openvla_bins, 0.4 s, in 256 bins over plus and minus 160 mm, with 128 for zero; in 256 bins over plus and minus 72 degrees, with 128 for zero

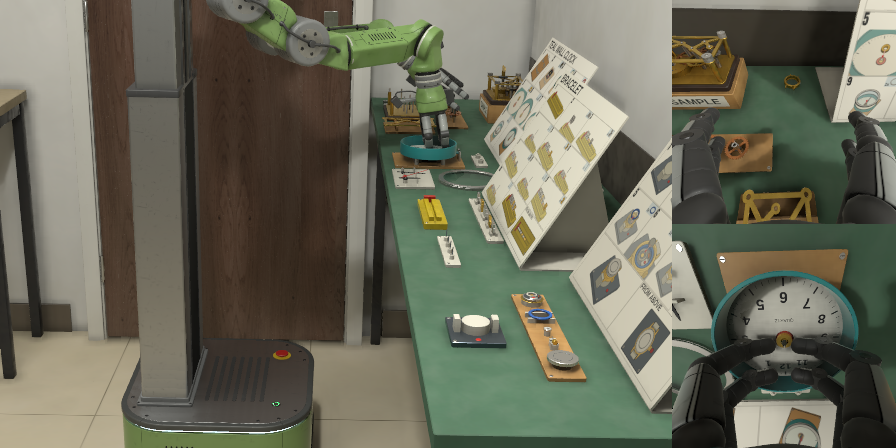R 233 -175 2205, 15 93 32, 0 -33 95, 15, tips 19 -15 131, 18 15 130, -18 15 131, -18 -15 131. L 319 -336 2485, 81 57 16, -4 32 -94, 126, tips 18 79 144, 18 -79 144, -18 -79 144, -18 79 144. Base. Camera 587, 2 -94 -33

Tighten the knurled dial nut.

122 125 138 130 50 101 29 128 128 128 128 128 128 128 128 128 128 128 128 128 128 128 128 128 128 255 128 128 128 128 128 128 128 128 128 128 128 128 128 128 128
